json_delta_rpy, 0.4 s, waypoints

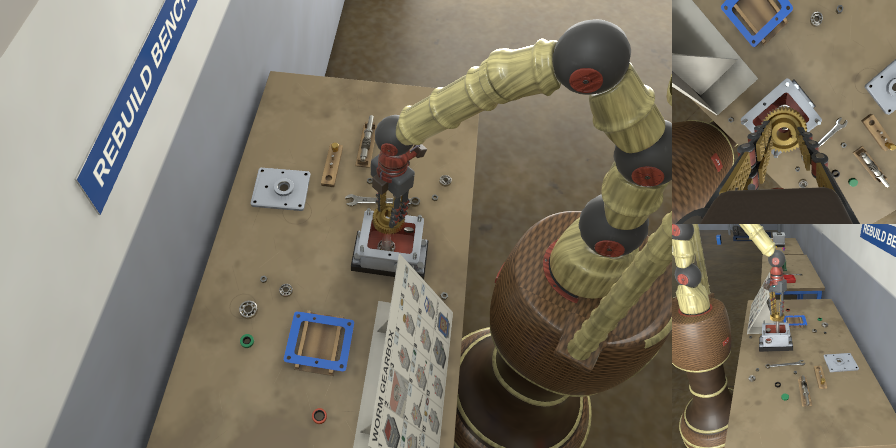R 483 107 230, 0 0 -100, 97 -26 0, 38. Base. Camera 112 830 1465, 32 -43 -85, -84 -55 -4

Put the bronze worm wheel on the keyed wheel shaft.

{"arm": {"position": {"x": 0.6, "y": 0.2, "z": -13.1}, "rotation": {"roll": -0.1, "pitch": 0.2, "yaw": -5.9}, "grip": 0.00}, "base": {"forward": 0.1, "left": 0.1, "turn_left": 0.0}}
